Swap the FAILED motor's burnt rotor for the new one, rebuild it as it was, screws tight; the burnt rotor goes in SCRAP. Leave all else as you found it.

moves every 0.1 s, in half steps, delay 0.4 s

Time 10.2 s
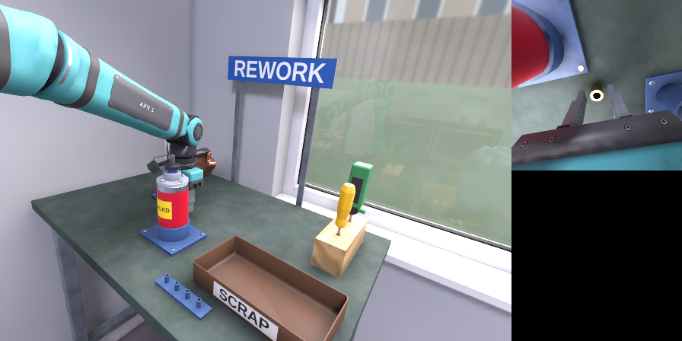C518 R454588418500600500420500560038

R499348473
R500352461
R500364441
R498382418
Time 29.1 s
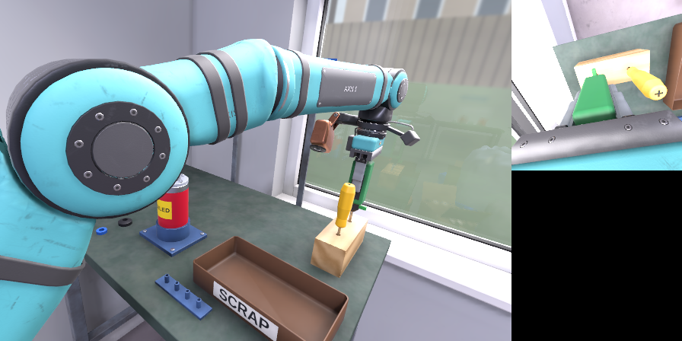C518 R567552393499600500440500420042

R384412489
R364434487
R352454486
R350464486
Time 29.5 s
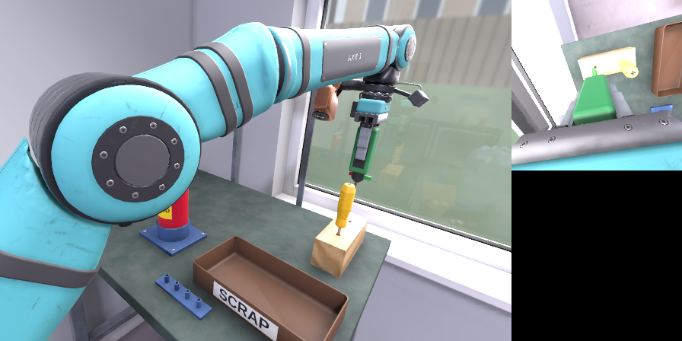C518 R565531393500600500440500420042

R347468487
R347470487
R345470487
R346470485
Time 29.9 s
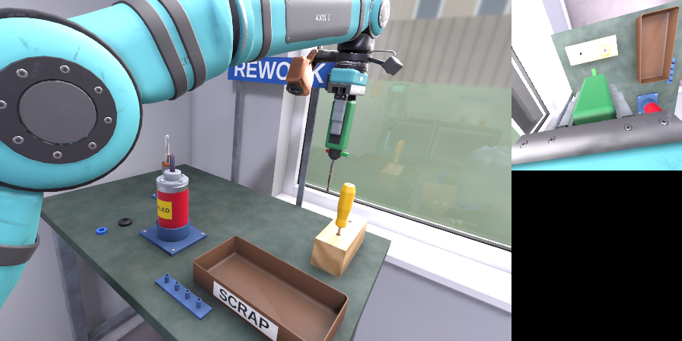C518 R546519392500600500440500420042

R346468485
R346468485
R347468487
R347468487
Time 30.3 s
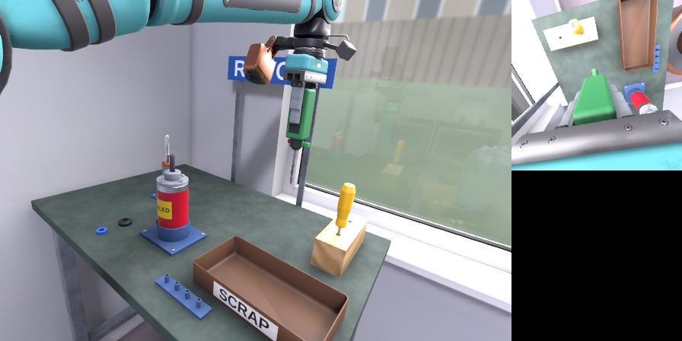C518 R522516390500600500440500420042

R348468485
R348470485
R352478486
R362488488
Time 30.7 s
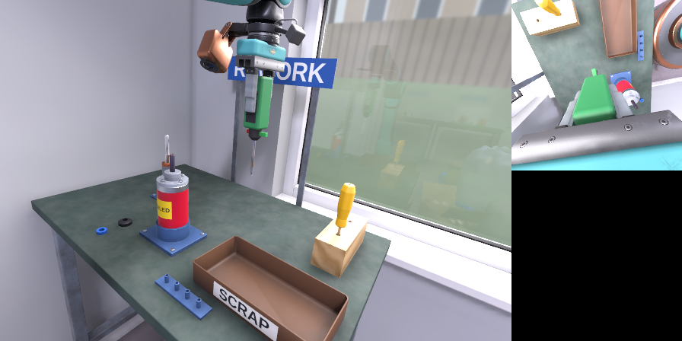C518 R498511388500600500440500420042

R396512491
R434534493
R468546496
R488546498500500500500
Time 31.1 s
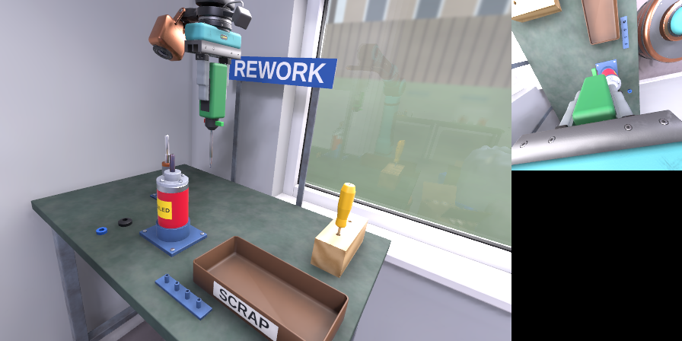C518 R474508386500600500440500420042

R495528497
hold
hold
hold
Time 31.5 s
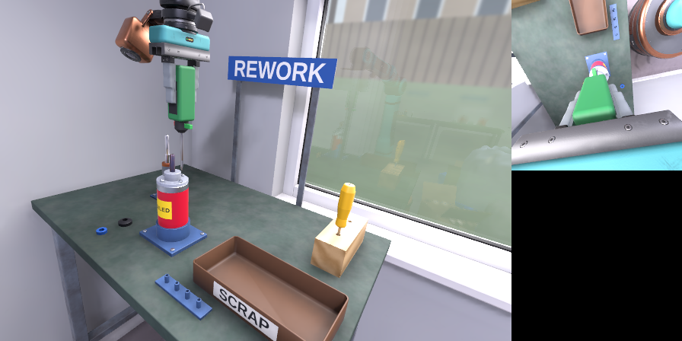C518 R461512385500600500440500420042

hold
R500500498
R500504498
R500508498
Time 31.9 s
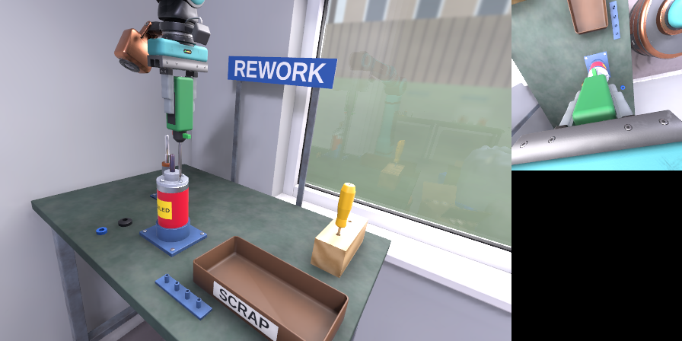C518 R460516385500600500440500420042

R500510498
R498512498
R498514498
R498514498
hold
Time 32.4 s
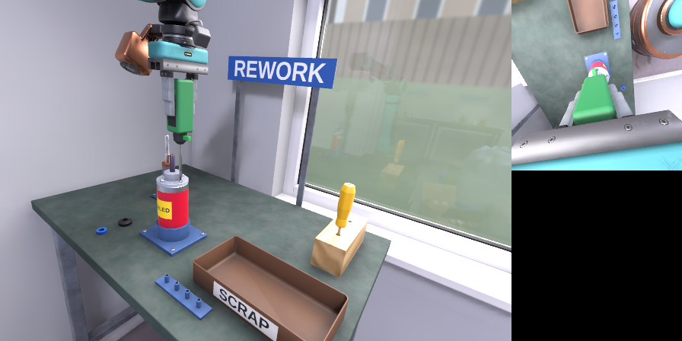C518 R460517385500600500440500420042

hold
hold
R500512500
hold
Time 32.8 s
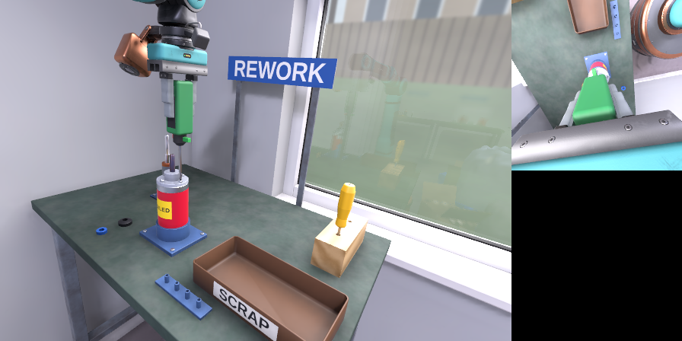C518 R460518385501600500440501420042

hold
R500512498
hold
hold
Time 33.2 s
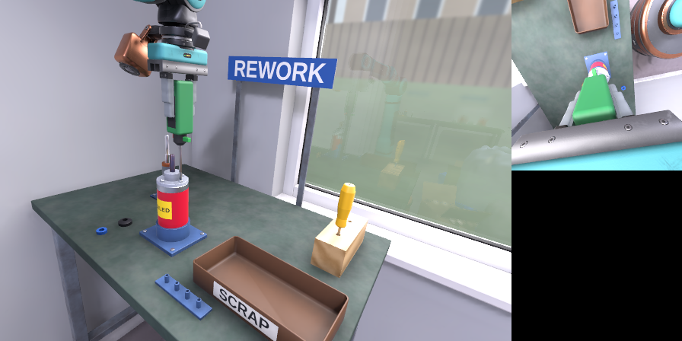C518 R460517385500600500440500420042

R498512498
hold
R500512500
hold
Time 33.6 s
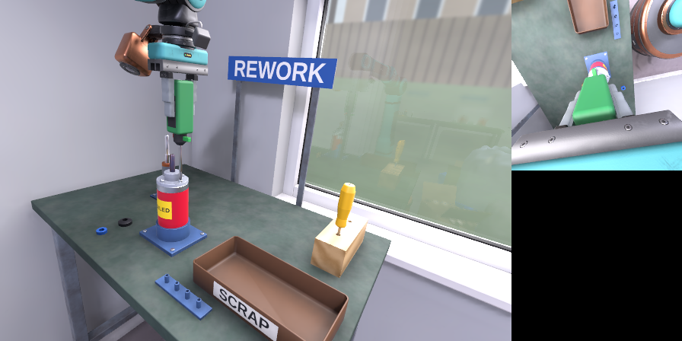C518 R460517385500600500440500420042

R500512500
hold
hold
R498512498
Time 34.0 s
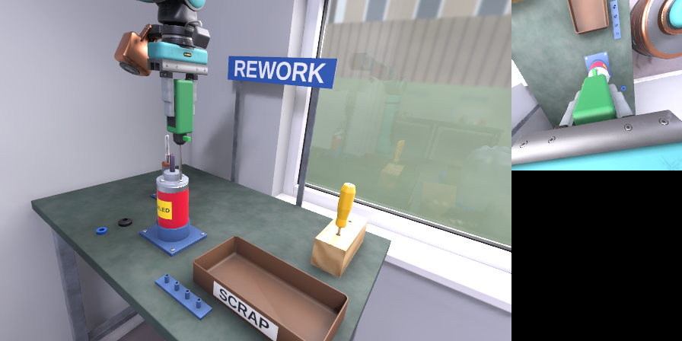C518 R460517385500600500440500420042

hold
R498510498
hold
hold
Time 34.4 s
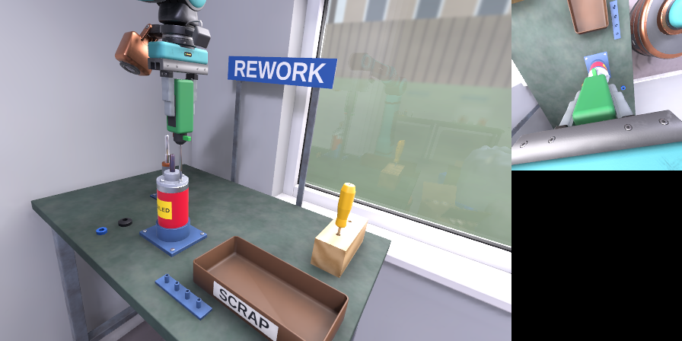C518 R460517385500600500440500420042

hold
R500510498
hold
R500510500500500500500
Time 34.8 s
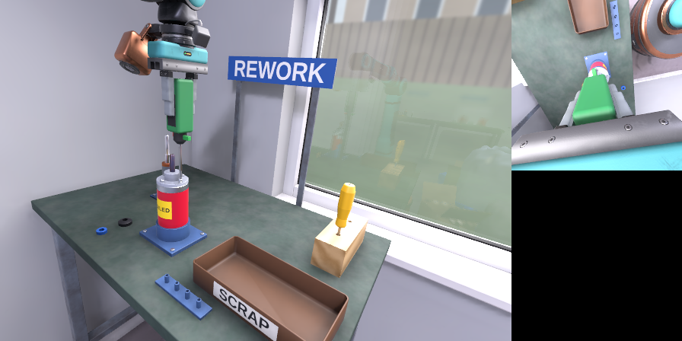C518 R460517385500600500440500420042

hold
hold
hold
hold
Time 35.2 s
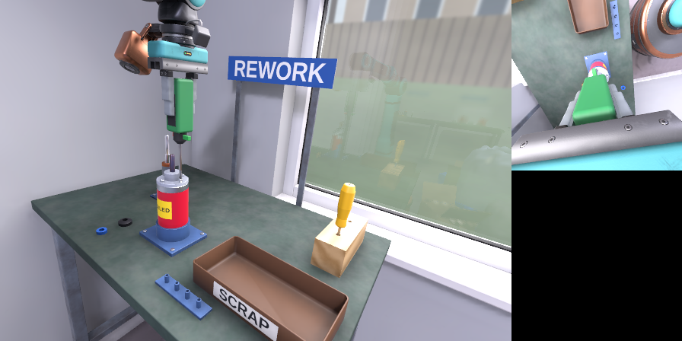C518 R460517385500600500440500420042

hold
R500494498
R497480495
R484470489
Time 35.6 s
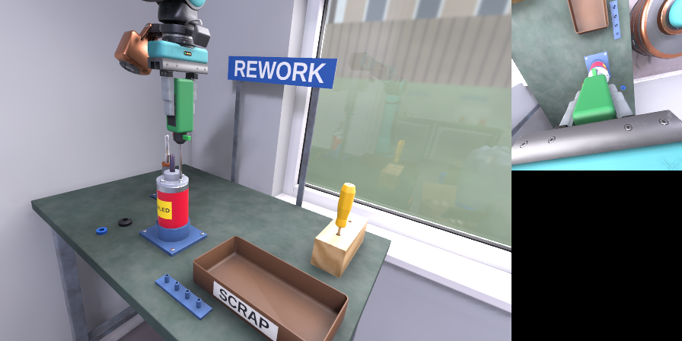C518 R460517385500600500440500420042

R465462481
R446472483
R438492492
R451514498
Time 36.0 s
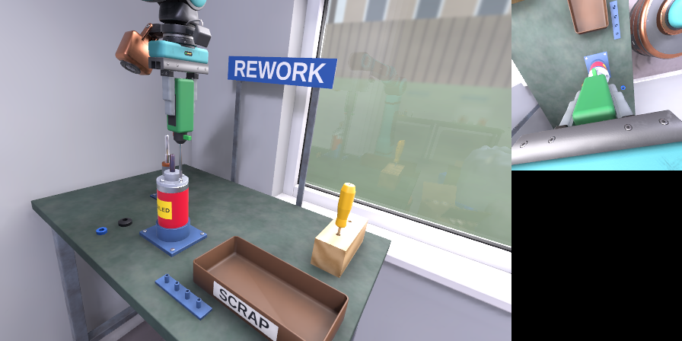C518 R460516386500600499440500420042

R469524500
R488524498
R496520497
R498518498
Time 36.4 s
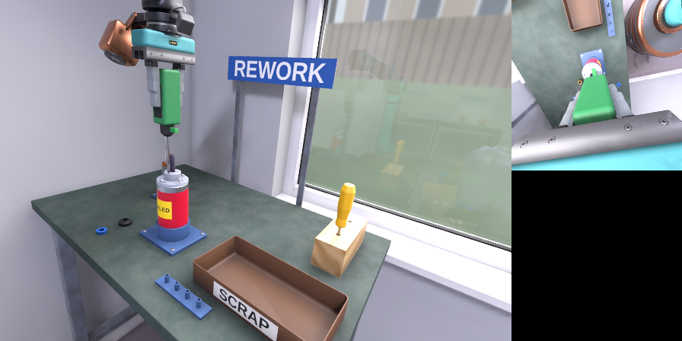C518 R453513384501600500440500420042

R498516498
R500516498
hold
hold
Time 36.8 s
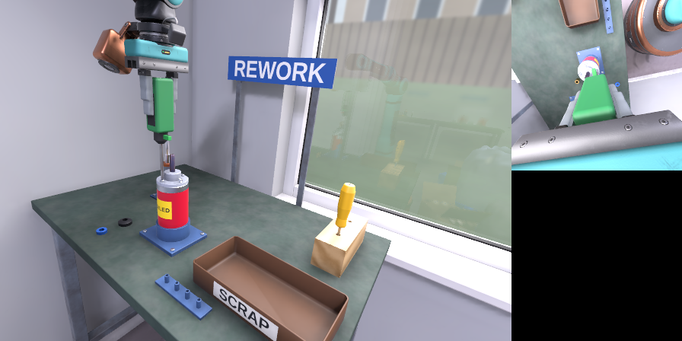C518 R450517384500600500440500420042

hold
R500514500
R500512500
hold
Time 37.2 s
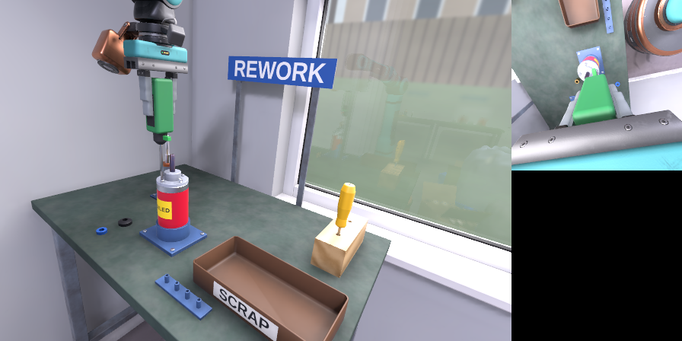C518 R450517384500600501440501420042

R500512500
hold
R500512500
hold
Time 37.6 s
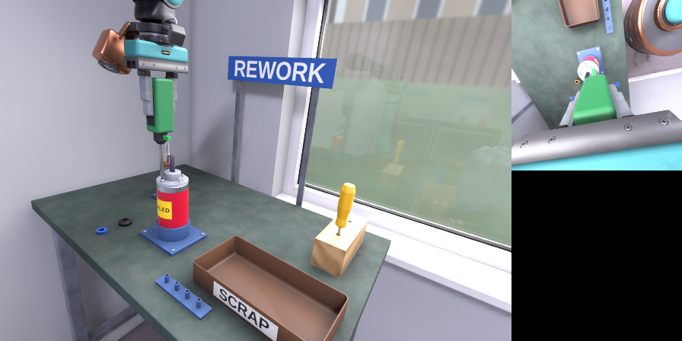C518 R450517384500600500440500420042

hold
R500512498
hold
R500512500
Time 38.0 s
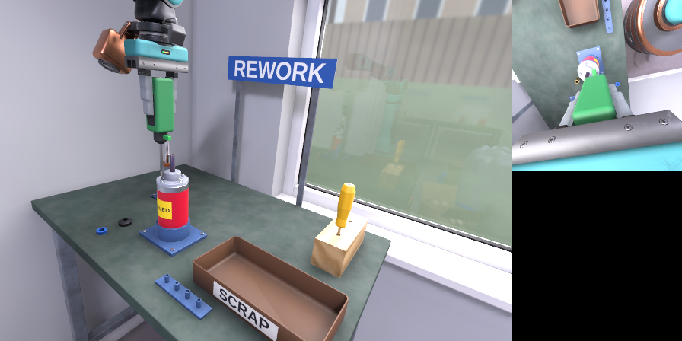C518 R450517384500600500440500420042

hold
hold
R500512500
R500510498
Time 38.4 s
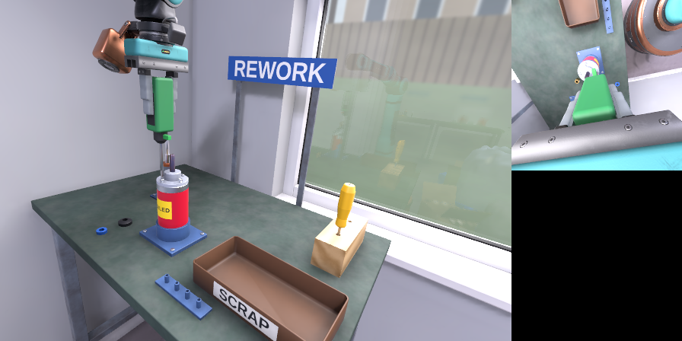C518 R450517384500600500440500420042

hold
hold
hold
R498510500
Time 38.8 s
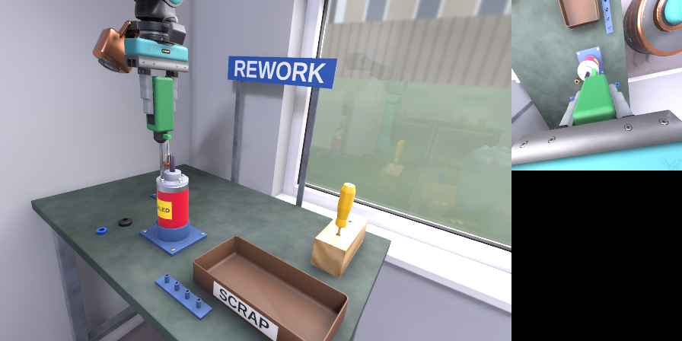C518 R450517384500600500440500420042

hold
hold
R500492498
R498478500
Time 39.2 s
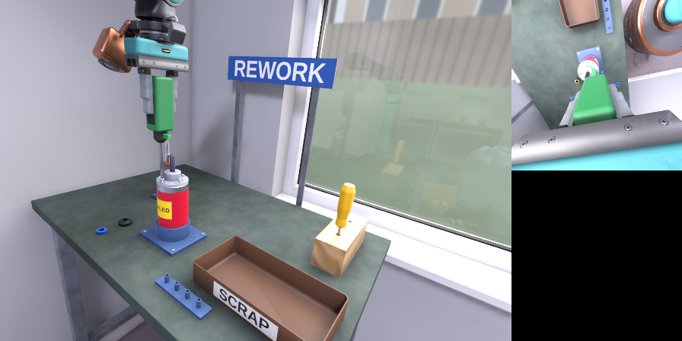C518 R451516384500600500440500420042

R491468514
R483462531
R486476548
R495496556
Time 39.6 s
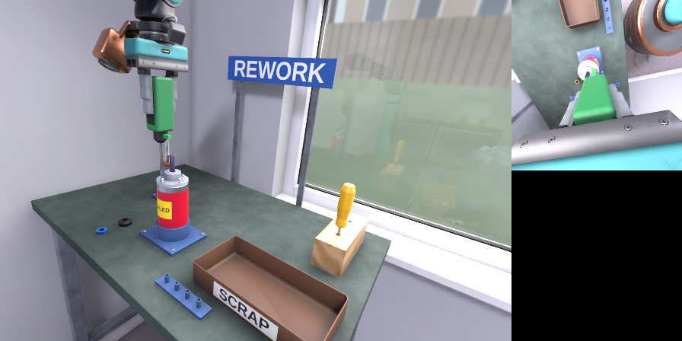C518 R450517384500600500440500420042

R501516545
R503526525
R501522506
R498518498
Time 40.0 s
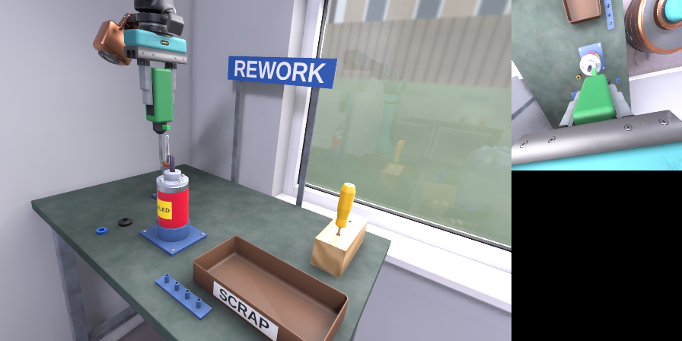C518 R449512389500600500441500420042

R498516498
R498518498
hold
R500516500
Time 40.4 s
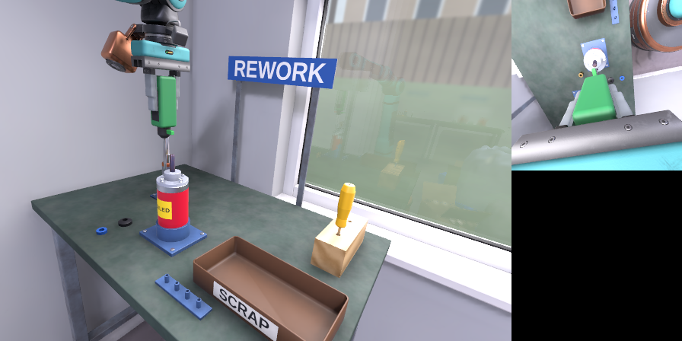C518 R449517394500600500440500420042

hold
hold
R500514500
R500512500
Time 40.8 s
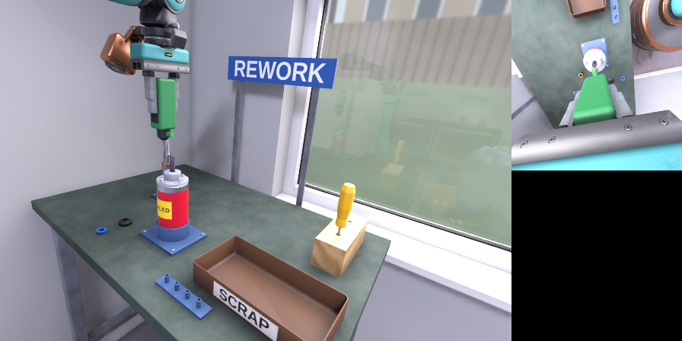C518 R449517394501600501440501420042

hold
hold
R500510498
hold
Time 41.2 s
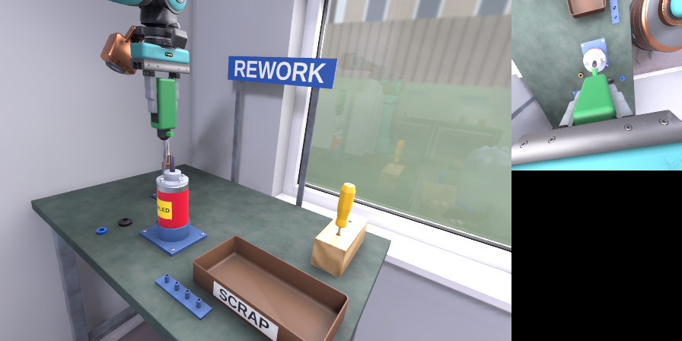C518 R449517394500600500440500420042

hold
hold
hold
hold
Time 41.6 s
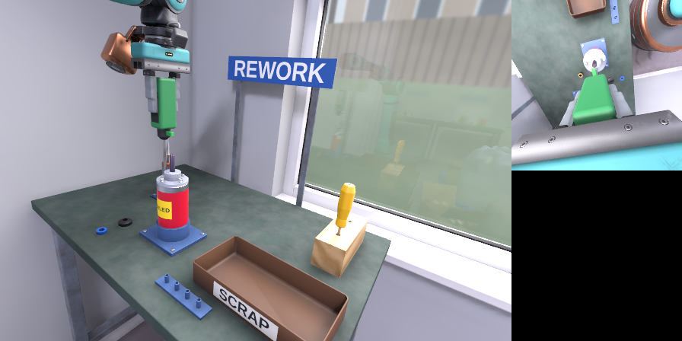C518 R449517394500600500440500420042

hold
R498510500
hold
hold
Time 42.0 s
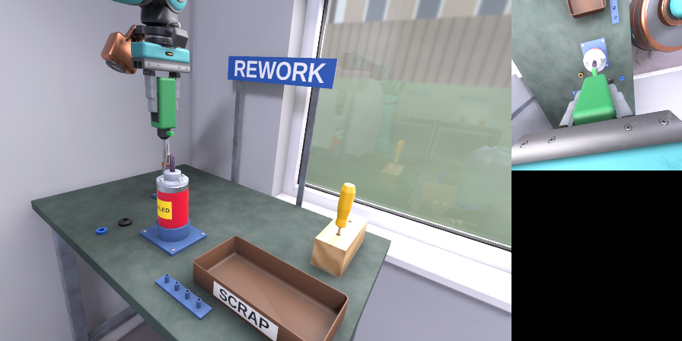C518 R449517394500600500440500420042

R500510498
R500510498
hold
hold
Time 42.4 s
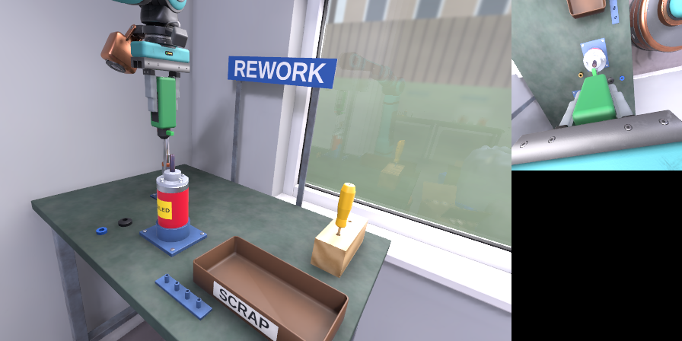C518 R449517394500600500440500420042

hold
hold
R500510500
hold
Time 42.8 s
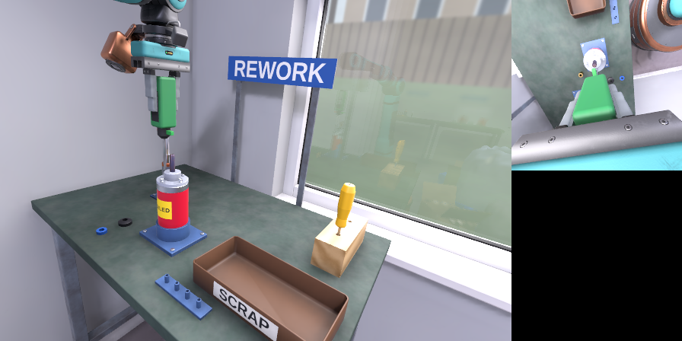C518 R449516394500600500440500420042

R500508498
hold
hold
R498494498
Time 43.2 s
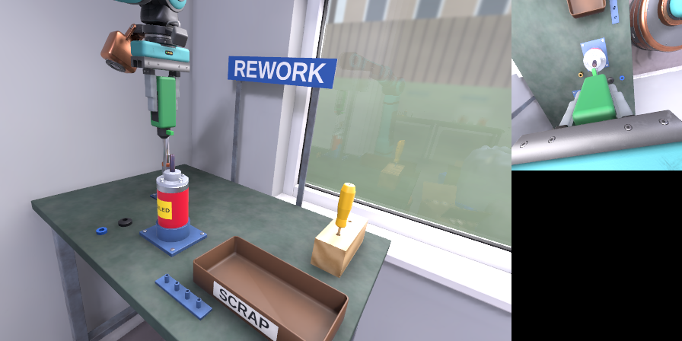C518 R449516394500600500440500420042

R502480500
R517470508
R534464511
R551476508
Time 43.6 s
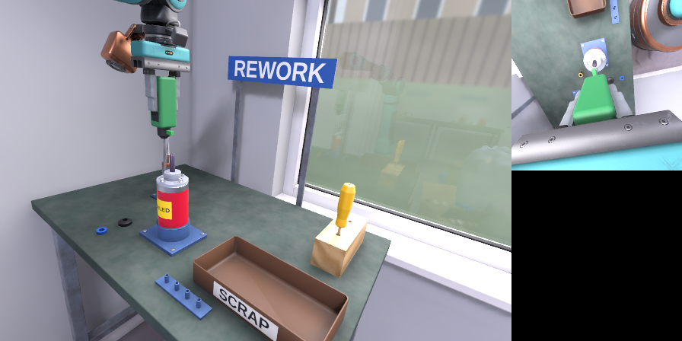C518 R449516394500600500440500420042

R559496500
R546514495
R526524493
R509522496
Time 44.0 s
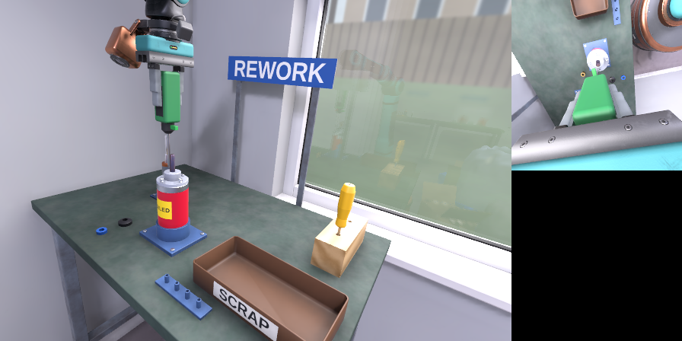C518 R452513395500600500440500420042

R501518496
R500516498
R498518498
hold
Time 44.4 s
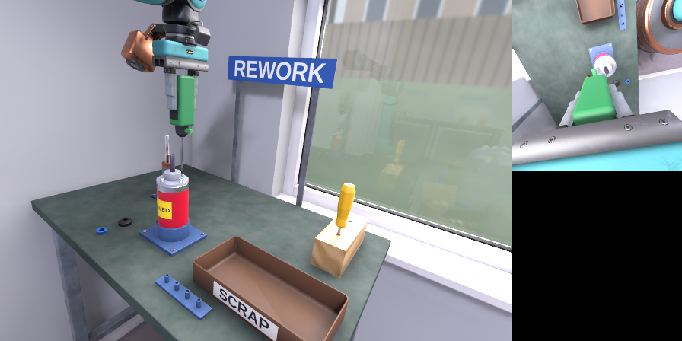C518 R459516395500600500440500420042

R500516500
hold
hold
R500514500
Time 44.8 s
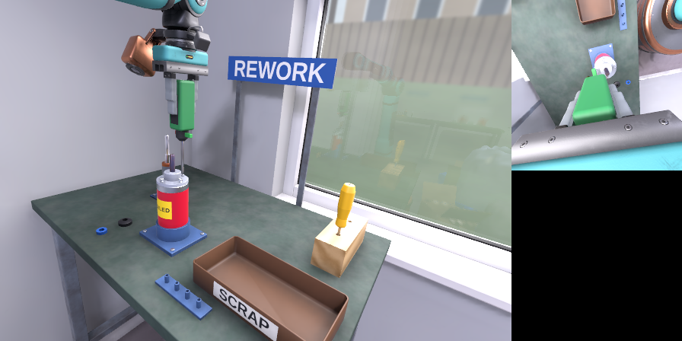C518 R459517395500600500440500420042

R500512500
hold
hold
hold
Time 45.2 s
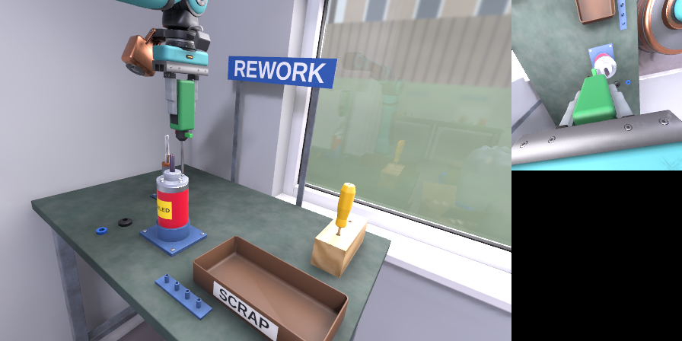C518 R459517395500600500440500420042

R500512498
hold
R500512500
hold
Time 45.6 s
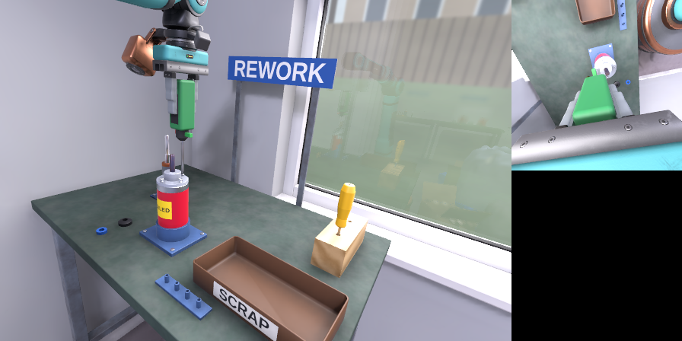C518 R459517395500600500440500420042

R498512500
hold
hold
R500510498
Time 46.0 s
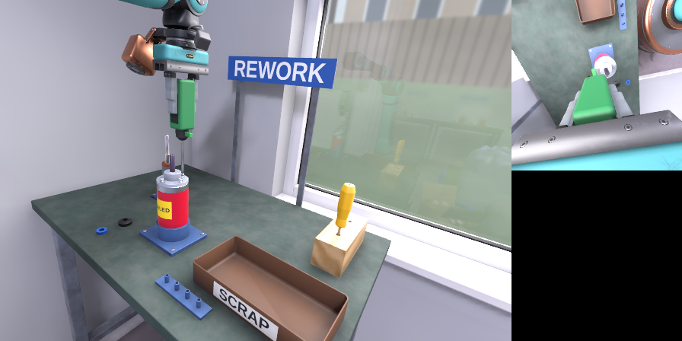C518 R459517395500600500440500420042

hold
R500510500
hold
R498510500
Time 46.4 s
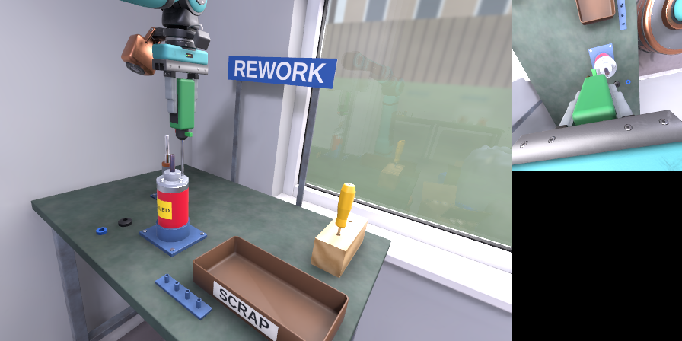C518 R459517395500600500440500420042

hold
R500510498
hold
hold
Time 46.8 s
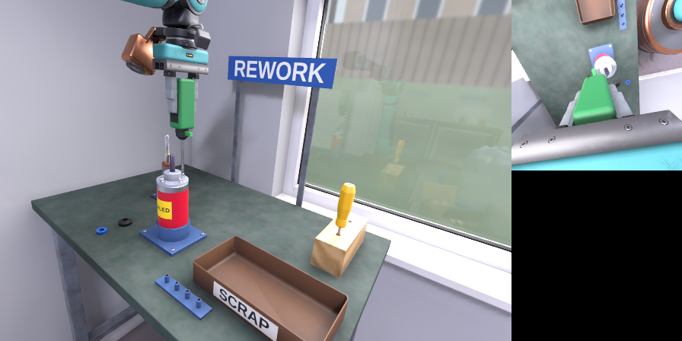C518 R459516395500600500440500420042

R500492500
R500476498
R511450498
R527428495
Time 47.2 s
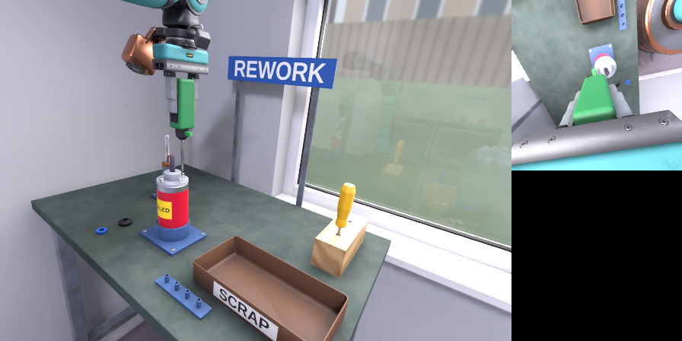C518 R459517395500600500440500420042

R565434493
R599458494
R628488493
R640506494
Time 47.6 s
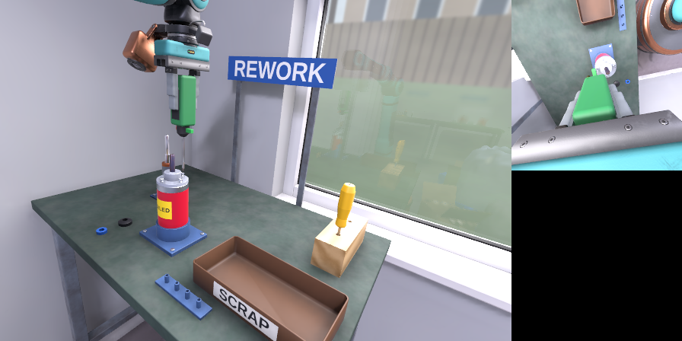C518 R460513396500600500440500420042

R642516492
R644520493
R644520493
R644522493
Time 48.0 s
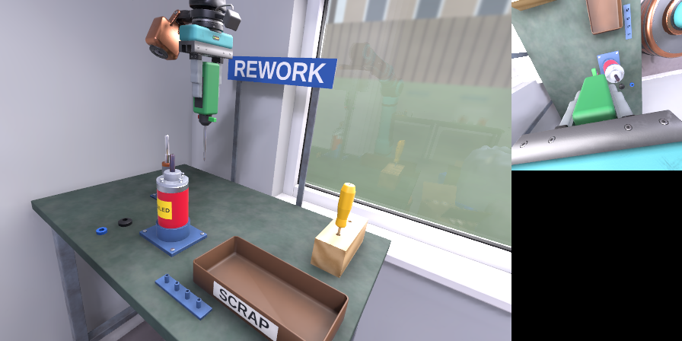C518 R475507395500600500441500420042

R644522493
R645522491
R644522493
R644522493
